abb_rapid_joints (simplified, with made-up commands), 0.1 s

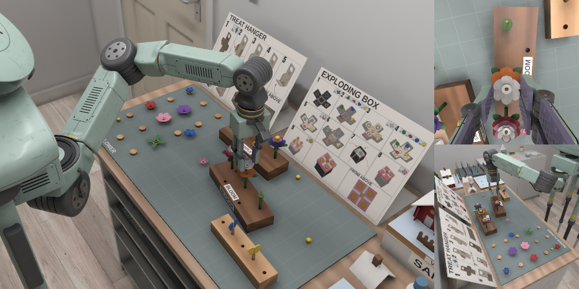R joints -39 114 76 102 63 98 33, 663 -139 145, 0 0 -100, -98 18 0, 33. Torso joints 612. Base. Camera 78 -826 955, 44 62 -65, 82 -57 1
MoveAbsJ [-38.9,113.8,75.6,101.8,63.3,97.9,32.7], v10, fine, tool0;
g_MoveTo 32.5;
Set_torso [612.4];
Set_base [0.0,0.0,0.0];

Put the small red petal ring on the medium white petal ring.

MoveAbsJ [-39.1,113.2,76.2,102.6,63.9,97.1,32.4], v50, fine, tool0;
Set_base [-0.1,-0.1,0.0];
